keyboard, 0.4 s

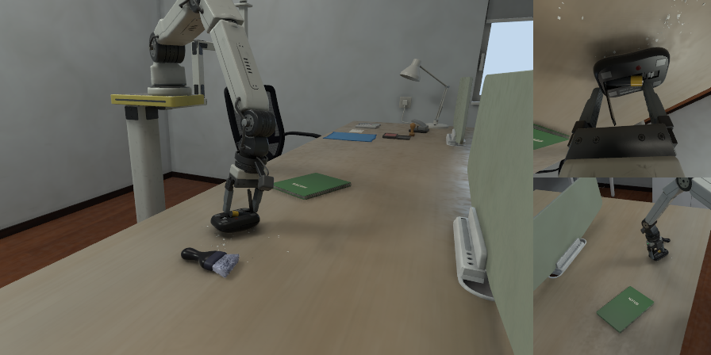R -55 275 718, -20 98 3, -85 -16 -50, 59. Camera 1071, 0 28 96, 100 -1 0

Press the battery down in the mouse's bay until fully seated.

> x3
